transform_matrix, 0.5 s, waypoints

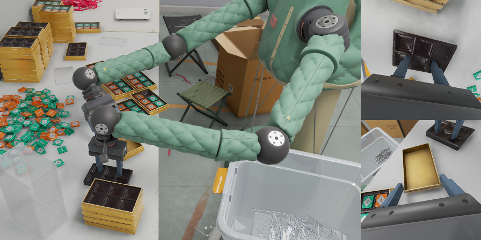R 909 264 34, -33 66 -67, 89 45 0, 95. L 932 466 25, 0 0 -100, 90 -44 0, 54. Camera 971 1362 924, -23 -76 -61, -97 25 5
right matrix: -0.303 0.893 -0.333 0.909 0.597 0.450 0.664 0.264 0.743 0.002 -0.669 0.034; gripper: 0.095
left matrix: 0.435 0.900 -0.003 0.932 0.900 -0.435 -0.003 0.466 -0.004 -0.002 -1.000 0.025; gripper: 0.054

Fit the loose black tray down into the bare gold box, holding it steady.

right matrix: -0.302 0.894 -0.332 0.909 0.600 0.448 0.662 0.264 0.741 0.001 -0.672 0.034; gripper: 0.092
left matrix: 0.434 0.901 0.000 0.932 0.901 -0.434 0.001 0.465 0.001 0.000 -1.000 0.032; gripper: 0.052
